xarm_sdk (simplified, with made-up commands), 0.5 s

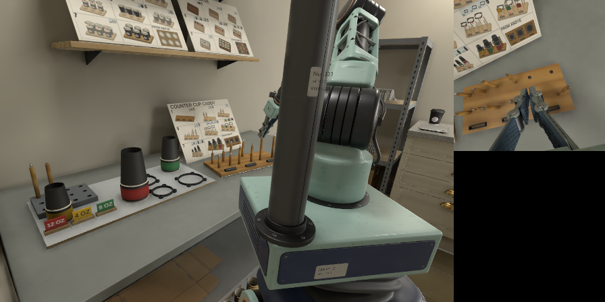R 706 -76 154, 46 21 -86, 41 -91 0, 5. Camera -369 276 445, 93 -16 -33, -16 -99 4
arm.set_servo_cartesian([706.0, -75.9, 154.3, -179.8, -30.6, 24.2])
arm.set_gripper_position(28)

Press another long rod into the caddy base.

arm.set_servo_cartesian([708.2, -68.8, 167.1, -179.8, -30.7, 24.3])
arm.set_gripper_position(129)
